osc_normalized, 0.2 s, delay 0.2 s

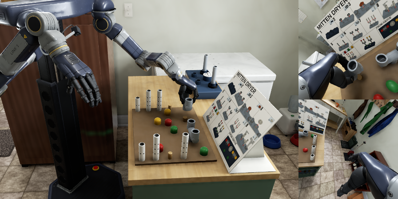R 464 -363 370, 0 0 -100, 100 0 0, 96, tips 15 -12 123, 21 106 124, 4 106 125, -13 107 122, -28 104 102. L 589 190 124, 0 0 -100, -81 -59 0, 24, tips 15 -27 124, 23 -66 125, 6 -66 125, -10 -41 57, -22 -41 51. Base. Camera 1016 -884 756, -45 75 -48, 86 52 1

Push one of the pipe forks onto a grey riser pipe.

[0.000, 0.000, 0.000, 0.000, 0.000, 0.000, -1.00, 0.000, 0.000, 0.000, 0.000, 0.000, 0.000, 0.000, 0.000, 0.000, 0.000, 0.000, 0.000, 0.000, 0.000, 0.000, -0.055, 0.270, 0.104, 0.000, 0.000, 0.000, 0.80, 0.000, 0.000, 0.000, 0.000, 0.000, 0.000, 0.000, 0.000, 0.000, 0.000, 0.000, 0.000, 0.000, 0.000, 0.000, 0.000, 0.000, 0.000]
